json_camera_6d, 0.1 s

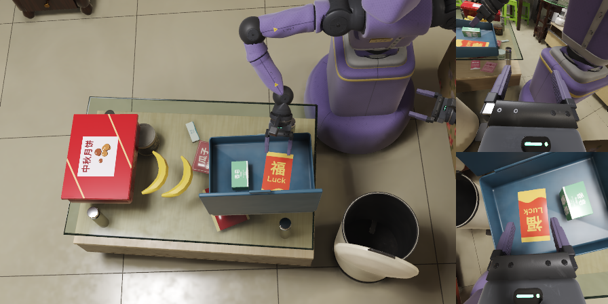R 158 -6 1822, -6 92 38, -98 -11 13, 60. L 581 -151 1770, -91 -30 28, 37 -90 23, 68. Camera 2212, -8 -37 -92
{"right": {"position": [0.158, -0.006, 1.822], "rotation": [-0.167, 0.364, -0.916, -0.984, -0.114, 0.134], "gripper": 0.060}, "left": {"position": [0.581, -0.151, 1.770], "rotation": [-0.181, -0.313, -0.932, 0.371, -0.899, 0.230], "gripper": 0.068}}

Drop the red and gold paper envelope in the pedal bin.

{"right": {"position": [0.159, -0.002, 1.833], "rotation": [-0.166, 0.363, -0.917, -0.984, -0.114, 0.134], "gripper": 0.060}, "left": {"position": [0.582, -0.146, 1.780], "rotation": [-0.180, -0.313, -0.933, 0.371, -0.900, 0.230], "gripper": 0.068}}
